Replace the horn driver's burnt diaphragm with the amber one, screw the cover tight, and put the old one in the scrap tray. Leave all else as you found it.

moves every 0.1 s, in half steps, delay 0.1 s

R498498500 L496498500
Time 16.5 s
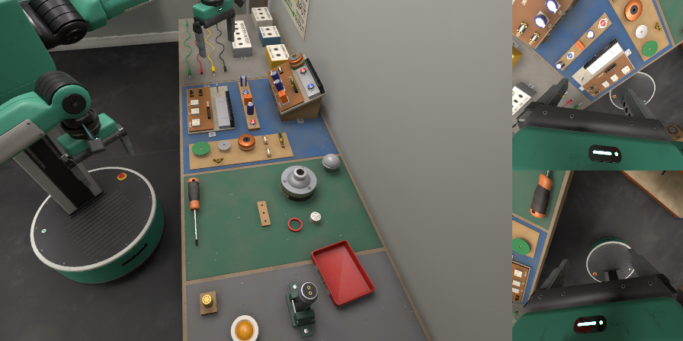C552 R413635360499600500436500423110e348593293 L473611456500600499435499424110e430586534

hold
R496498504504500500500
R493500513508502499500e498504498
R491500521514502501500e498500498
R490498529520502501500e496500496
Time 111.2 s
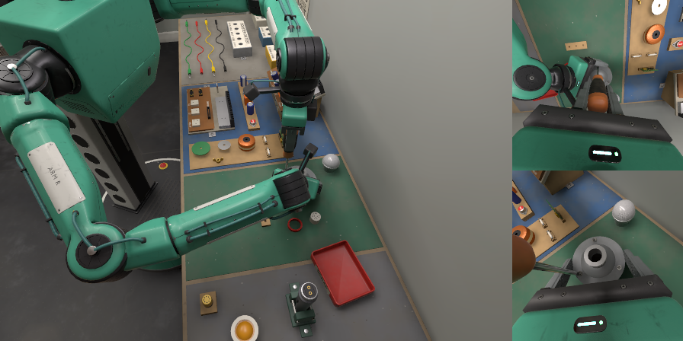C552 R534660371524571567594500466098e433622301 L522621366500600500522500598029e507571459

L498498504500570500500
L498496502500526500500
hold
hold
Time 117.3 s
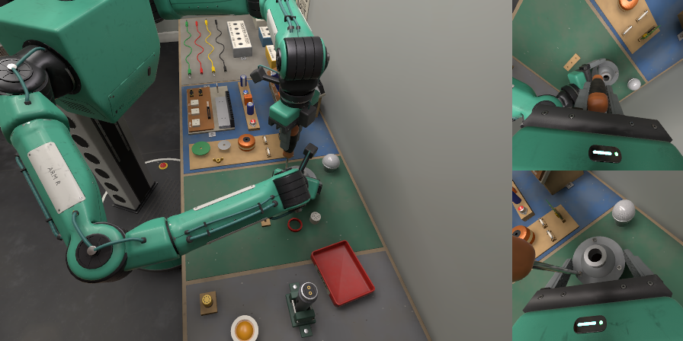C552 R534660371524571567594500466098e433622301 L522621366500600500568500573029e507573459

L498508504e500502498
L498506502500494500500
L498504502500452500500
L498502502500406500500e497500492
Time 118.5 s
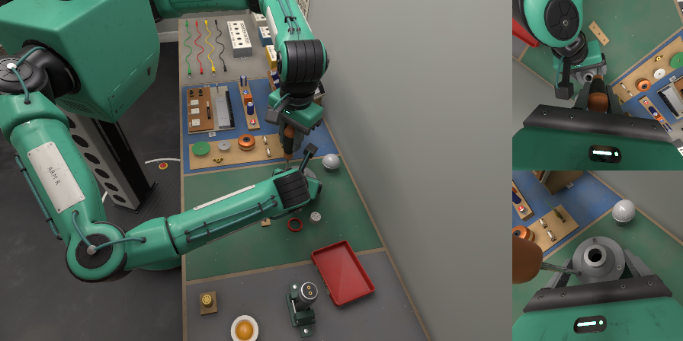C552 R534660371524571567594500466098e433622301 L523623366500600500421500561029e506569459

L498502502500378500500
L498502502500378500500e494488494
L498502502500378498500
L498502504500378498500
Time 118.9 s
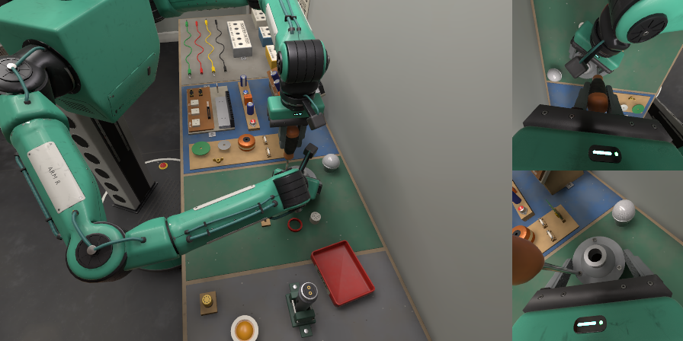C552 R534660371524571567594500466098e433622301 L523623366500600500406500466029e505565458

L498502504500380500500e494488496
L498502504498378500500
L498502502500378498500
L498502502500380500500e493488490
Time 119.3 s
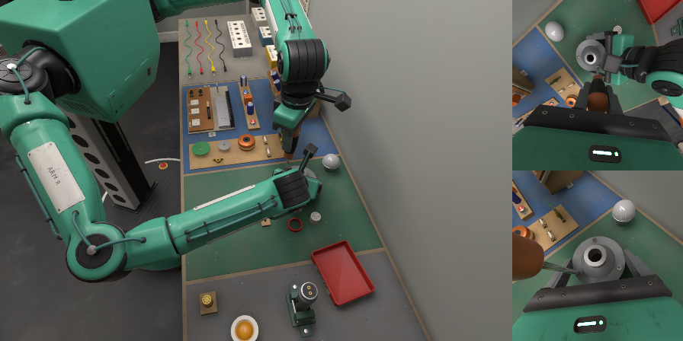C552 R534660371524571567594500466098e433622301 L523623367500600500467500405029e504562458

L498502502500380500500
L496502504500378498500e491484493
L496502502500378498500
L496500502500388500500e489484491
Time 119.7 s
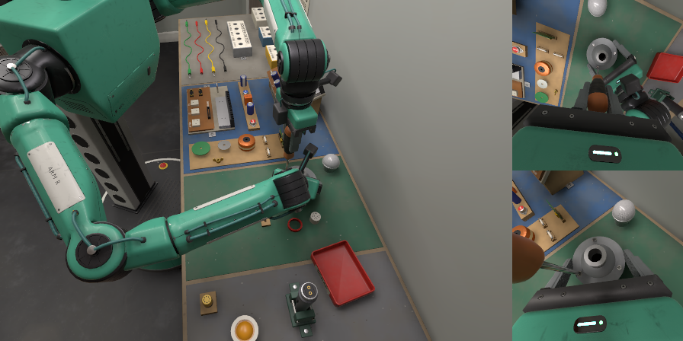C552 R534660371524571567594500466098e433622301 L523623367500600500543500410029e503558458

L498494502500434500500
L496488502500492500500
L498486504500552500500
L500492504500596500500e508520499
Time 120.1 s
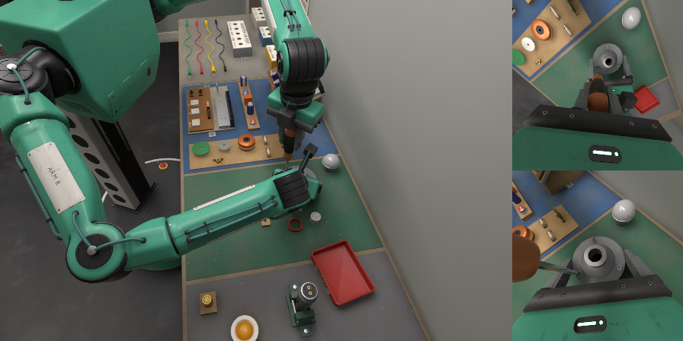C552 R534660371524571567594500466098e433622301 L522622367500600500580500440029e501555457

L500496502500616502500e508524497
L498496502500620502500
L498498502500618500500e508524497
L498498502500618500500
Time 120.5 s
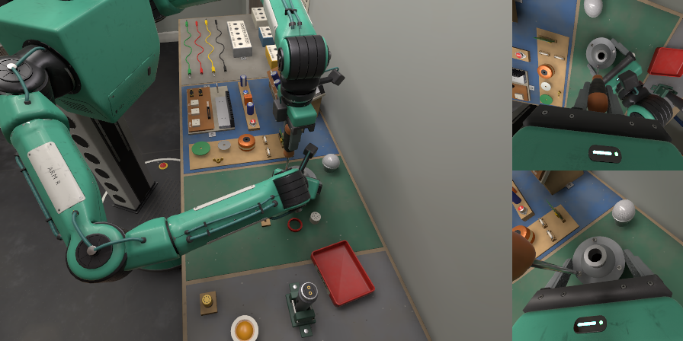C552 R534660371524571567594500466098e433622301 L523621367500600500515500401029e503559458

L498498502500620500500e506522496
L498498502500620502500
L498496502500620502500e504520496
L498498502500620500500
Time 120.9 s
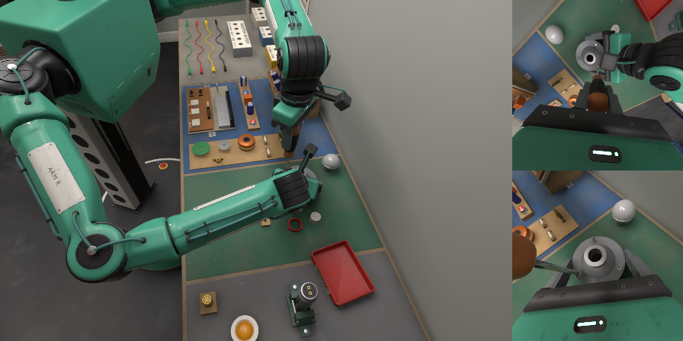C552 R534660371524571567594500466098e433622301 L523621367500600500434500425029e505563459

L498498502500620500500e504518496
L498498502500620500500
L498498502500618500500e504518494
L498500502500618500500
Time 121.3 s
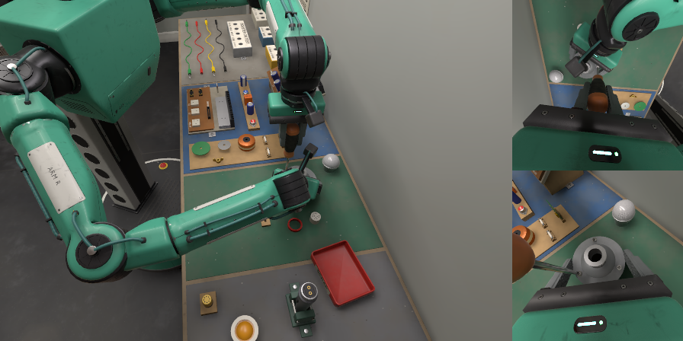C552 R534660371524571567594500466098e433622301 L523621366500600500400500504029e506566459

L496498504500620500500e502512498
L496498504500620500500
L498496504500620500500e502512496
L498498502500620502500
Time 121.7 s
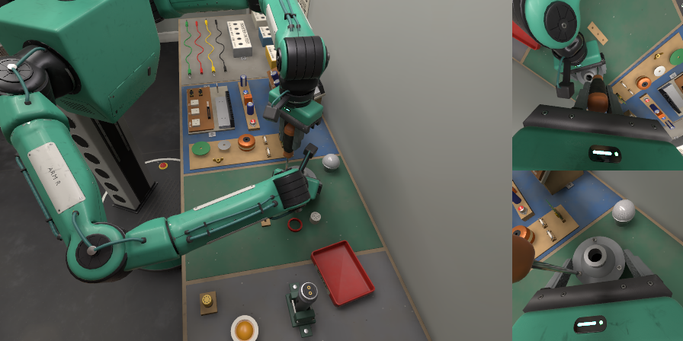C552 R534660371524571567594500466098e433622300 L522621366500600500439500579029e507569459

L498496502500620500500e502514496
L498498504500620500500
L498498504500620500500e502512494
L498498504500612502500
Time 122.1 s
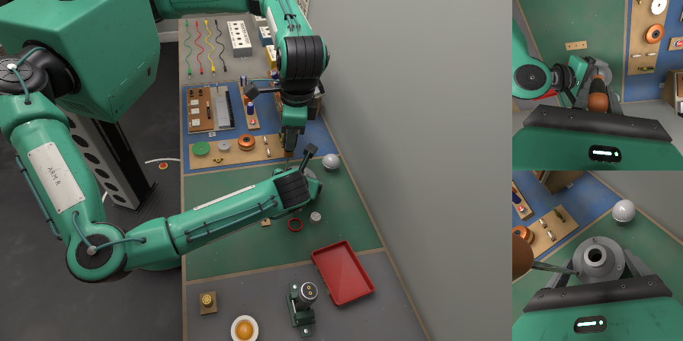C552 R534660371524571567594500466098e433622301 L522621367500600500532500595029e507572459

L498496502500570500500
L498498504500526500500
hold
hold
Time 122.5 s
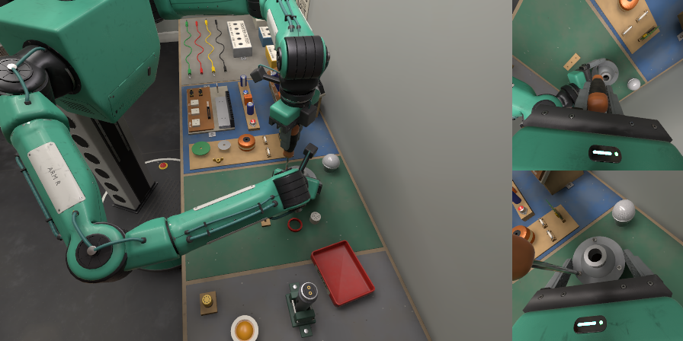C552 R534660371524571567594500466098e433622301 L522621367500600500568500573029e507573459

L498502502
L498506502
L498508502
L498506502500494500500
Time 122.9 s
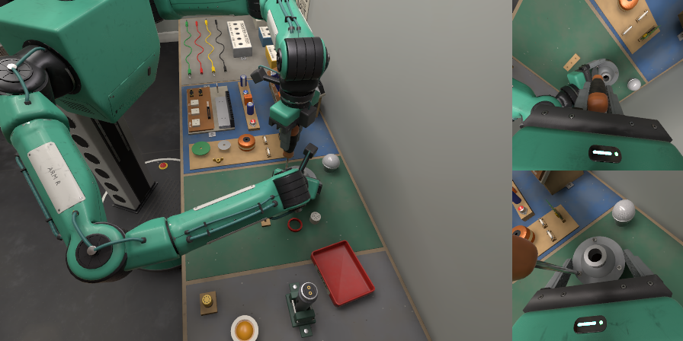C552 R534660371524571567594500466098e433622301 L522622367500600500568500573029e508574459

L498504502500452500500e498498494
L498502502500406500500
L498502502500382500500e496490496
L498502502500378500500
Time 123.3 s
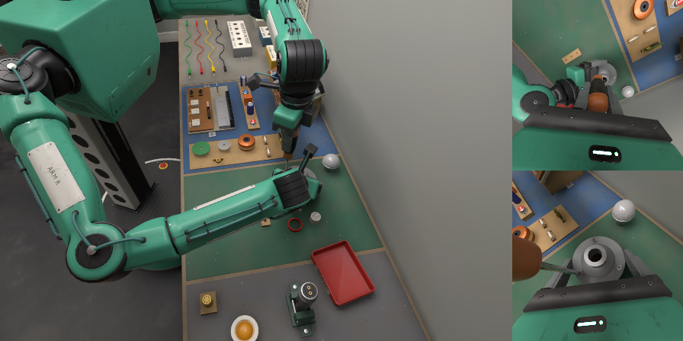C552 R534660371524571567594500466098e433622301 L522623367500600500540500592029e507573459

L498502502500378498500
L498502502500378498500e496492496
L498502502498378500500
L498502502500378500500
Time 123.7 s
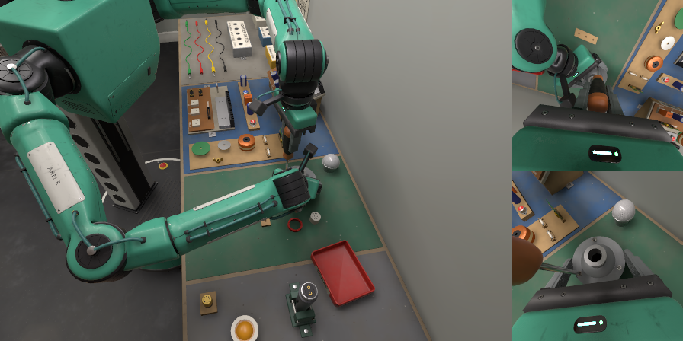C552 R534660371524571567594500466098e433622301 L522622366500600500454500589029e507571459

L498502502500378500500e496492494
L498502502500378500500
L498502504500378500500e496490496
L498500504500380500500
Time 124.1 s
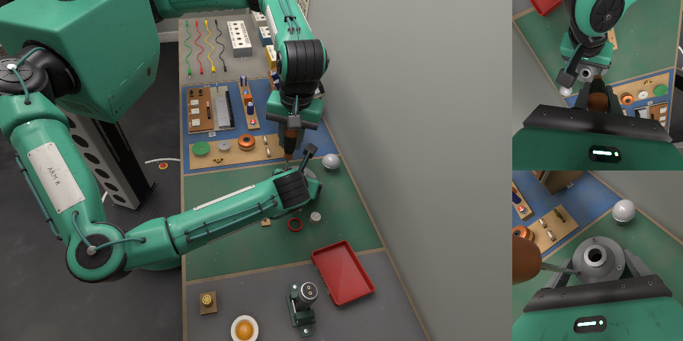C552 R534660371524571567594500466098e433622301 L522622366500600500402500521029e506568458

L498500504500378500500e496490496
L498500502500378500500
L498500502500380500500e494488494
L498500504500380498500
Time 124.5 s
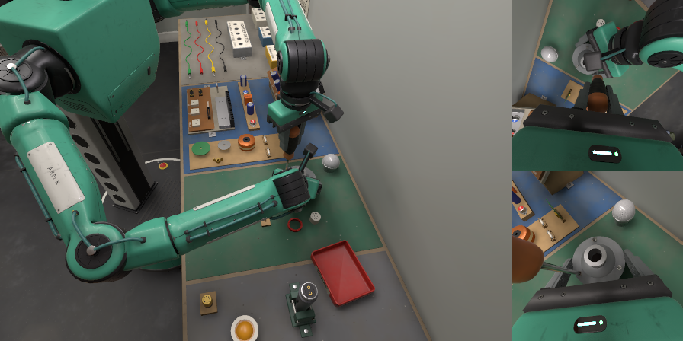C552 R534660371524571567594500466098e433622301 L523622366500600500423500437029e505565458

L498500504500378498500e494488494
L498500504500378500500e492486495
L498500504500380500500
L498500502500380500500e491484493
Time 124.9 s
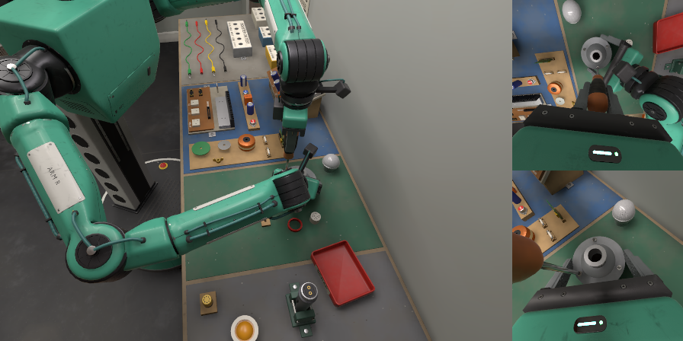C552 R534660371524571566594500466098e433622300 L523622367500600500500500400029e504561458

L496500502500378498500
L496500502500388498500
L498492504500434500500
L498486504500492502500e496496496
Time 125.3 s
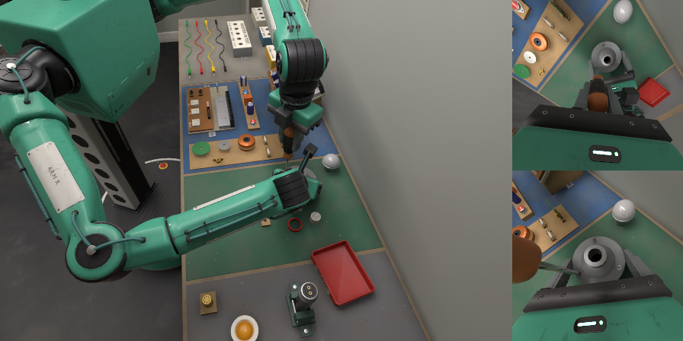C552 R534660371524571567594500466098e433622301 L522622367500600500580500440029e502557458

L498486504500552500500e500504496
L498492502500596500500e504516498
L500496502500616502500e508526497
L500498502500618502500
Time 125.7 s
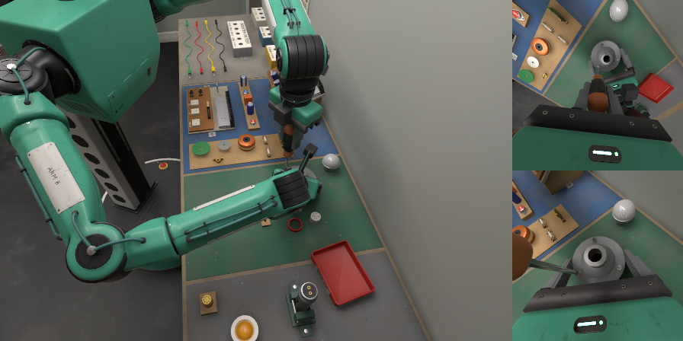C552 R534660371524571567594500466098e433622300 L522621367500600500546500411029e503559458

L500498502500618500500e508526497
L498498502500620500500
L498498502500620502500e504520498
L498498502500620502500
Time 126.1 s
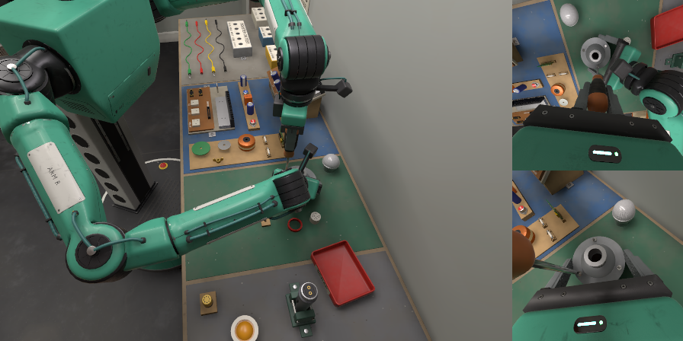C552 R534660371524571567594500466098e433622300 L523621366500600500472500404029e504562458

L498498502500620500500e504518496
L498498502500620500500
L498496504500618500500e504516496
L498498504500618500500
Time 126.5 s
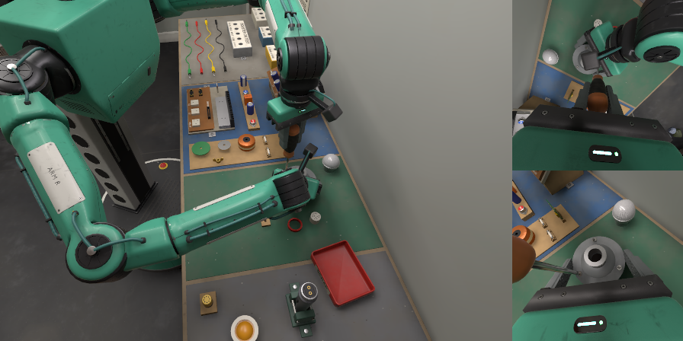C552 R534660371524571567594500466098e433622300 L522621366500600500408500461029e505565458

L498498502500620500500e502514498
L498498502500620502500
L498496502500620502500e502516494
L498498504500620500500
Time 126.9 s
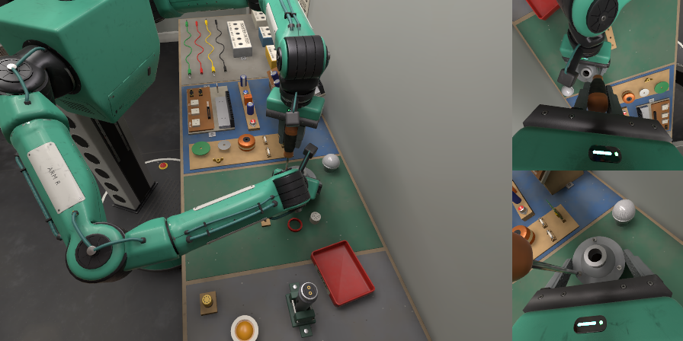C552 R534660371524571567594500466098e433622300 L522621366500600500411500545029e506568459

L498498504500620500500e502514498
L498498504500620500500
L498498502500620500500e500508498
L498498502500618500500
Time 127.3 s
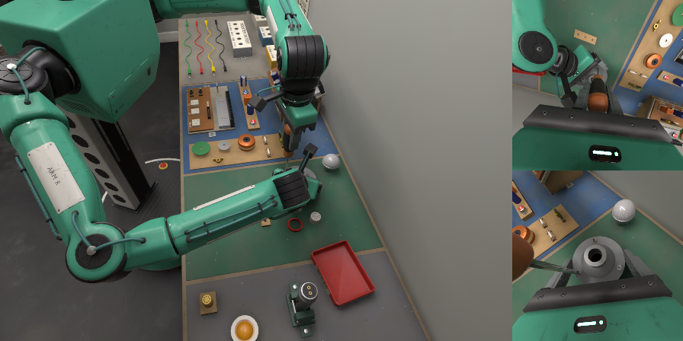C552 R534660371524571567594500466098e433622300 L522621366500600500478500598029e507571459

L498496502500620500500
L498498504500612502500e502516494
L498498504500570502500
L498498504500526500500
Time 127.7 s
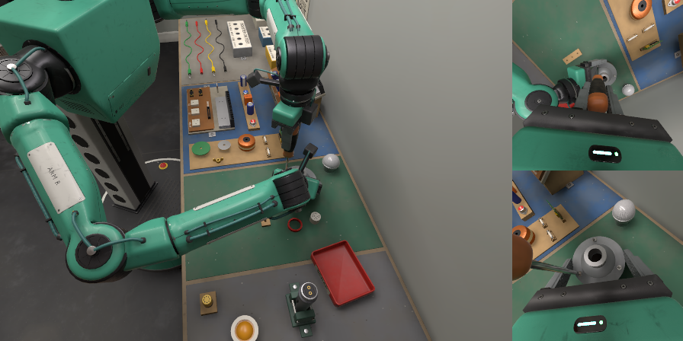C552 R534660371524571567594500466098e433622300 L522621366500600500560500580029e507573459

hold
hold
L498502502
L498506502
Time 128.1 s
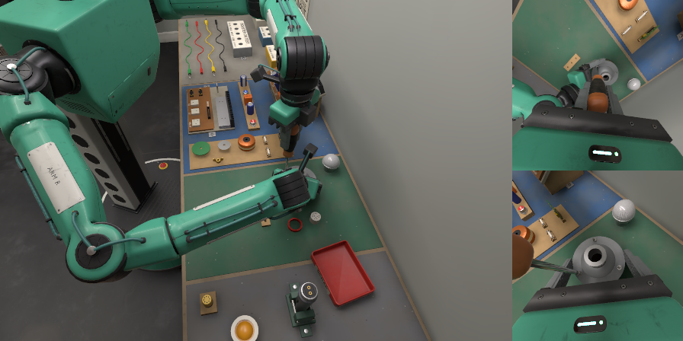C552 R534660371524571567594500466098e433622300 L522621367500600500569500573029e507573459

L498508502
L498506502500492500500
L498502502498452500500e500500496
L498500502498408500500
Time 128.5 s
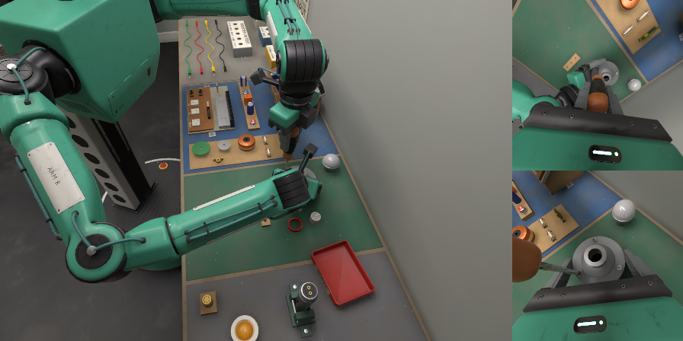C552 R534660371524571566594500466098e433622300 L522622366500600500567500574029e508574459

L498500502498384500500e498494496
L498500502500380500500
L498500502500378500500e496492494
L498500502500378500500
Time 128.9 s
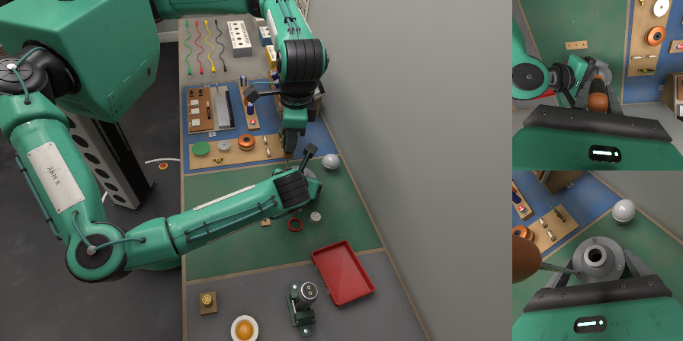C552 R534660371524571567594500466098e433622300 L522622366500600500497500600029e507572459

L498500502500380498500e496492494
L498500502500380498500
L500500502500380500500e496492494
L500500504498378500500
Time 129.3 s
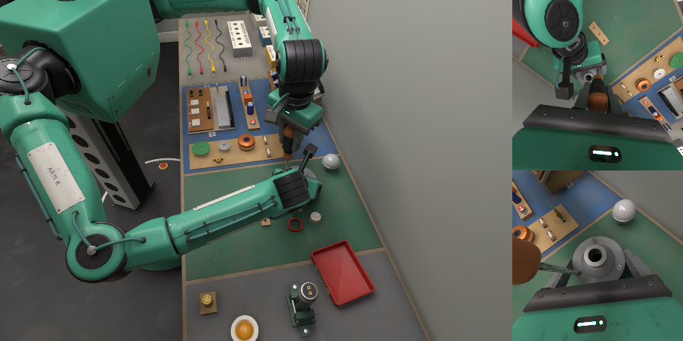C552 R534660371524571567594500466098e433622301 L522622366501600500414500552029e506569458

L498500504500378500500e496490496
L498500502500380500500
L498500502500380500500e494488494
L498500504500378498500
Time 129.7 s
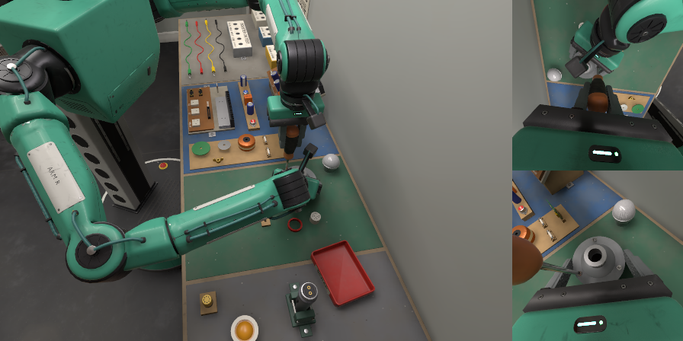C552 R534660371524571567594500466098e433622301 L523622366500600500403500477029e506567458

L498500504500378500500
L498500504500380500500e495492492
L498500504500380500500
L498500504500380498500e493486492
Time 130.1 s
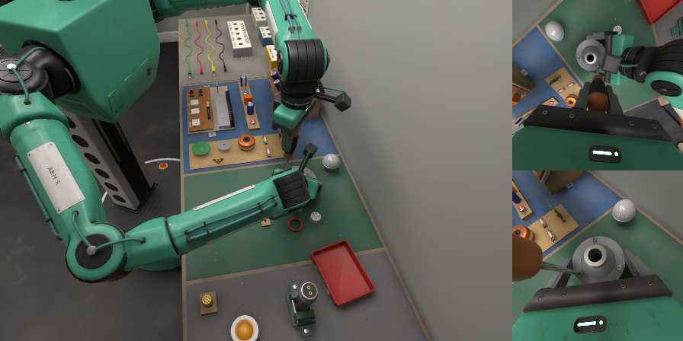C552 R534660371524571566594500466098e433622301 L523622366500600500457500410029e505564458

L498500504500378500500
L498500504500378500500e491482493
L496500502500378500500
L496498502500388498500
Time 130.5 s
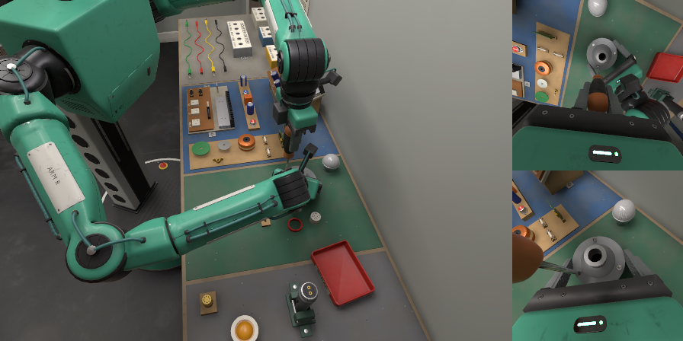C552 R534660371524571566594500466098e433622301 L523622367499600500543500410029e504560458

L496492502500434500500
L498486502500492500500e494494496
L498486502500554500500e500506496
L498492504500596500500e506518498
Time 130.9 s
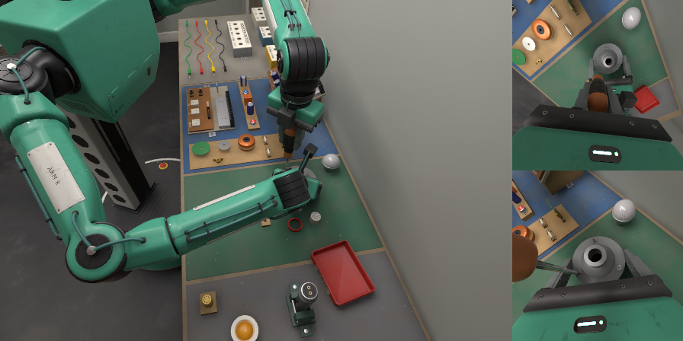C552 R534660371524571566594500466098e433622300 L522621367500600500580500440029e502557458

L500496504500614502500e508524499
L500498502500618502500
L500498502500620502500e506522496
L498498502500620500500
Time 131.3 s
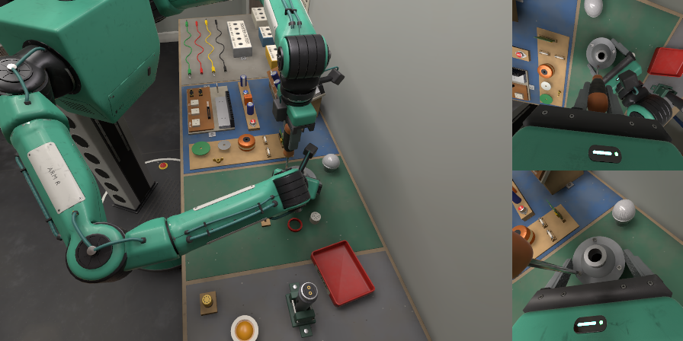C552 R534660371524571567594500466098e433622300 L523620367500600500515500401029e504561458

L498496502500620500500
L498498502500618500500e504520496
L500498502500618502500
L498496502500620500500e502514498
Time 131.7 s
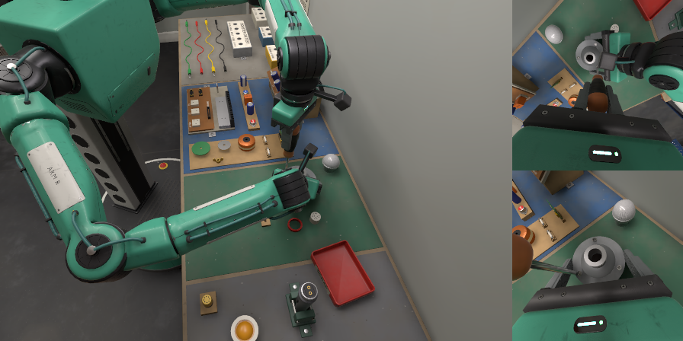C552 R534660371524571567594500466098e433622301 L523621366500600500426500433029e505565458

L498498502500620500500
L498498502500620500500
L498498504500620502500e502514498
L498498504500620500500
